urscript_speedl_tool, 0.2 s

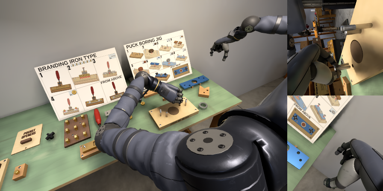R 416 422 785, 0 100 0, -52 0 86, 47, tips 15 5 124, 15 89 126, 6 44 74, -10 40 66, -22 39 60. L 141 501 515, 68 62 39, -52 3 85, 0, tips 15 -38 124, 16 -59 125, 7 -44 64, -10 -42 57, -21 -41 52. Base. Camera 1454, -6 67 74, 100 9 0

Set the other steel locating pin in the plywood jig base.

speedl(in_tool([0.000, 0.000, 0.000, 0.00, 0.00, 0.00]), a=5) # right
rq_move(132) # right
set_thumb([0.000, 0.000, 0.000]) # right
set_index([0.000, 0.000, 0.000]) # right
set_middle([0.000, 0.000, 0.000]) # right
set_ring([0.000, 0.000, 0.000]) # right
set_little([0.000, 0.000, 0.000]) # right
speedl(in_tool([0.000, 0.000, 0.000, 0.00, 0.00, 0.00]), a=5) # left
rq_move(255) # left
set_thumb([0.009, 0.000, 0.006]) # left
set_index([0.000, 0.000, 0.000]) # left
set_middle([0.000, -0.005, 0.001]) # left
set_ring([-0.005, -0.004, -0.003]) # left
set_little([0.000, 0.000, 0.000]) # left
set_base([0.000, 0.000, 0.00])
